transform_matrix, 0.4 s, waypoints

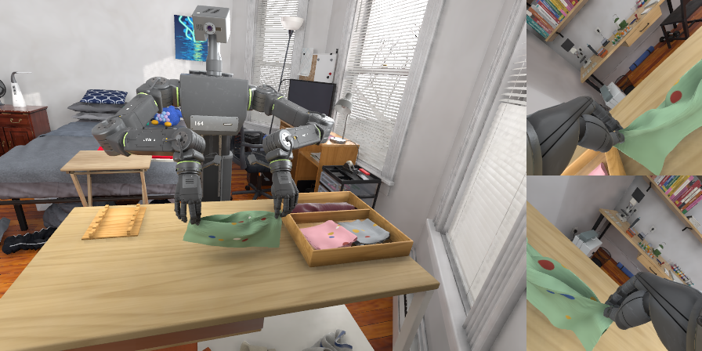R 616 -91 128, 0 0 -100, 100 0 0, 0, tips 16 35 103, 19 47 107, 7 44 105, -11 39 102, -23 40 92. L 618 136 132, 0 1 -100, -100 0 0, 0, tips 14 -35 104, 18 -45 106, 3 -42 105, -11 -39 103, -23 -40 92. Base. Camera 1226 -97 499, -89 26 -37, 25 96 8
right matrix: 0.001 1.000 -0.001 0.616 1.000 -0.001 -0.005 -0.091 -0.005 -0.001 -1.000 0.128; gripper: 0.000; thumb: 0.016 0.035 0.103; index: 0.019 0.047 0.107; middle: 0.007 0.044 0.105; ring: -0.011 0.039 0.102; little: -0.023 0.040 0.092
left matrix: -0.003 -1.000 0.001 0.618 -1.000 0.003 0.010 0.136 -0.010 -0.001 -1.000 0.132; gripper: 0.000; thumb: 0.014 -0.035 0.104; index: 0.018 -0.045 0.106; middle: 0.003 -0.042 0.105; ring: -0.011 -0.039 0.103; little: -0.023 -0.040 0.092
base: 0.000 0.000 0.000

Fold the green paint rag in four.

right matrix: 0.001 1.000 -0.001 0.616 1.000 -0.001 -0.005 -0.089 -0.005 -0.001 -1.000 0.128; thumb: 0.019 0.070 0.080; index: 0.015 0.020 0.093; middle: 0.004 0.033 0.099
left matrix: -0.003 -1.000 0.001 0.618 -1.000 0.003 0.009 0.138 -0.009 -0.001 -1.000 0.132; thumb: 0.019 -0.073 0.079; index: 0.015 -0.019 0.092; middle: 0.004 -0.031 0.099; ring: -0.011 -0.038 0.103; little: -0.023 -0.041 0.092
